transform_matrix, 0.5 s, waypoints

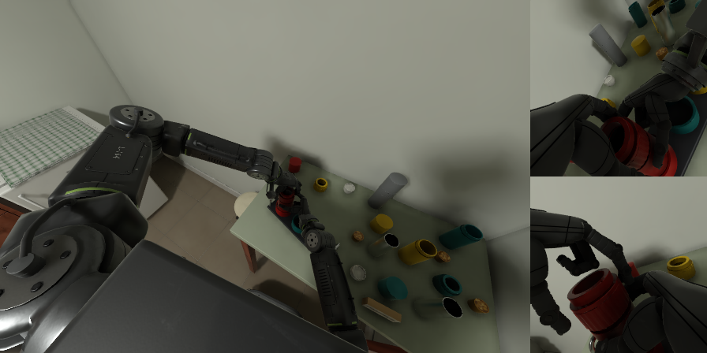R 478 94 90, 19 92 -35, 98 -20 0, 51, tips 13 7 104, 20 71 105, 5 71 105, -8 36 47, -18 35 42. L 475 95 131, -2 2 -100, -66 75 3, 68, tips 13 1 104, 20 -79 105, 5 -79 105, -9 -35 54, -18 -33 49. Base. Head 23 52. Camera 123 31 678, 57 24 -78, 39 -92 0
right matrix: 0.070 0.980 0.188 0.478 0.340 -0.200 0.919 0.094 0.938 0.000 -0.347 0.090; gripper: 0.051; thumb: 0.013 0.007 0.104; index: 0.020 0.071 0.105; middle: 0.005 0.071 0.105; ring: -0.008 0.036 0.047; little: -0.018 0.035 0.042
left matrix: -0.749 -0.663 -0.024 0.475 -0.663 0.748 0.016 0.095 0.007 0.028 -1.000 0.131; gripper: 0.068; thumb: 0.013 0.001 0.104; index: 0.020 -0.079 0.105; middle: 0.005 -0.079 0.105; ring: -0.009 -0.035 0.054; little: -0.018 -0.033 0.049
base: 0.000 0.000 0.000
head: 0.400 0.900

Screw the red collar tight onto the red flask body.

right matrix: 0.067 0.981 0.180 0.478 0.341 -0.192 0.920 0.094 0.938 0.000 -0.348 0.090; gripper: 0.036; thumb: 0.016 0.039 0.098; index: 0.019 0.054 0.103; middle: 0.004 0.056 0.101; ring: -0.009 0.037 0.047; little: -0.018 0.035 0.043
left matrix: -0.046 -0.999 0.004 0.478 -0.999 0.046 0.002 0.095 -0.002 -0.004 -1.000 0.136; gripper: 0.062; thumb: 0.013 -0.005 0.105; index: 0.020 -0.077 0.105; middle: 0.005 -0.077 0.105; ring: -0.009 -0.034 0.056
